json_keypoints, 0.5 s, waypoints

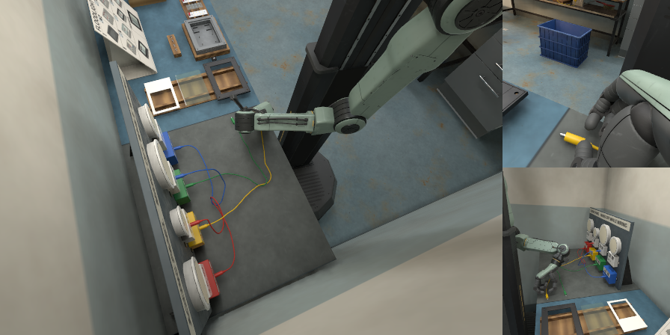R -163 -276 16, -44 -11 -89, -24 97 0, 8, tips 23 37 129, 24 75 131, 8 52 89, -13 48 80. Base. Camera 431 -509 946, -35 15 -92, 24 97 7
{"arm": {"points": [-110.6, -262.7, 122.9, -159.9, -289.0, 15.8, -166.6, -262.2, 15.8], "thumb": [22.6, 36.8, 129.0], "index": [24.0, 74.8, 131.0], "middle": [8.0, 52.3, 89.2], "ring": [-13.3, 48.3, 80.1]}, "base": [0.0, 0.0, 0.000]}

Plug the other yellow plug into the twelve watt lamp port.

{"arm": {"points": [-122.6, -263.7, 104.4, -172.5, -286.9, -2.7, -177.2, -267.2, -2.8], "thumb": [22.7, 42.1, 129.1], "index": [25.2, 63.7, 131.1], "middle": [7.9, 52.5, 88.7]}}
